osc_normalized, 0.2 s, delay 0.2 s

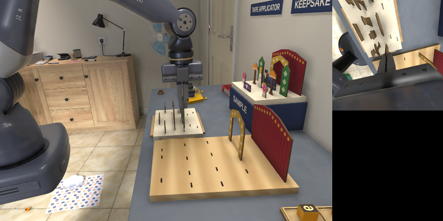R 525 -12 105, -1 -1 -100, 96 -28 0, 2. Base. Camera 312 -594 336, 25 89 -37, 95 -29 -7

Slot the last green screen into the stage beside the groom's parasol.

[0.000, -0.001, -0.005, 0.000, 0.000, 0.000, 1.00, 0.000, 0.000, 0.000]
